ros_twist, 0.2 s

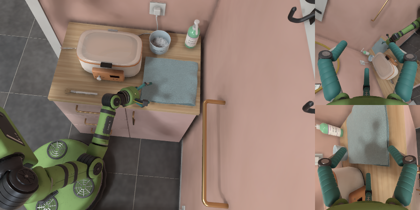R 662 -91 306, 82 -4 -58, -33 -85 -41, 102. L 361 221 821, 58 -77 -28, -80 -47 -38, 102. Camera 319 -477 1396, 29 25 -92, 76 -65 7

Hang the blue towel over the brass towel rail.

right_twist: {linear: {x: 0.043, y: 0.000, z: -0.026}, angular: {x: 0.00, y: 0.00, z: 0.00}}
right_gripper: {position: 0.102}
left_twist: {linear: {x: 0.000, y: 0.000, z: 0.000}, angular: {x: 0.00, y: 0.00, z: 0.00}}
left_gripper: {position: 0.102}
